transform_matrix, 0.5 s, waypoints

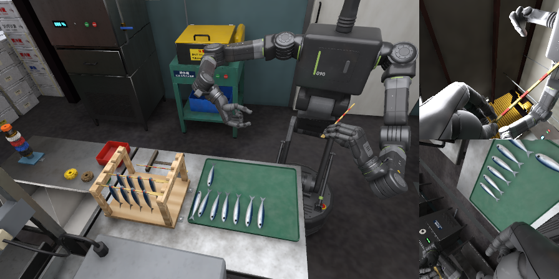R 451 -250 310, -4 100 5, 38 6 -92, 16, tips 16 25 124, 15 69 125, 6 44 74, -10 40 66, -22 39 60. L 455 31 329, -37 -91 -17, 23 9 -97, 0, tips 15 -40 124, 22 -54 125, 3 -52 125, -12 -50 121, -27 -51 109. Base. Camera 1150 -50 876, -65 -34 -68, -41 91 -7
right matrix: 0.923 0.383 -0.043 0.451 0.021 0.061 0.998 -0.250 0.384 -0.922 0.048 0.310; gripper: 0.016; thumb: 0.016 0.025 0.124; index: 0.015 0.069 0.125; middle: 0.006 0.044 0.074; ring: -0.010 0.040 0.066; little: -0.022 0.039 0.060
left matrix: -0.901 0.229 -0.367 0.455 0.396 0.091 -0.914 0.031 -0.176 -0.969 -0.172 0.329; gripper: 0.000; thumb: 0.015 -0.040 0.124; index: 0.022 -0.054 0.125; middle: 0.003 -0.052 0.125; ring: -0.012 -0.050 0.121; little: -0.027 -0.051 0.109
base: 0.000 0.000 0.000

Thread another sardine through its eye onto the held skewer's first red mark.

right matrix: 0.924 0.380 -0.034 0.458 0.025 0.028 0.999 -0.252 0.381 -0.924 0.017 0.303; gripper: 0.015; thumb: 0.016 0.026 0.124; index: 0.015 0.067 0.125; middle: 0.006 0.043 0.073; little: -0.021 0.039 0.060
left matrix: -0.901 0.229 -0.368 0.455 0.397 0.094 -0.913 0.027 -0.175 -0.969 -0.175 0.329; thumb: 0.015 -0.063 0.114; index: 0.020 -0.039 0.118; middle: 0.004 -0.043 0.120; ring: -0.012 -0.048 0.120
base: -0.001 0.002 0.002
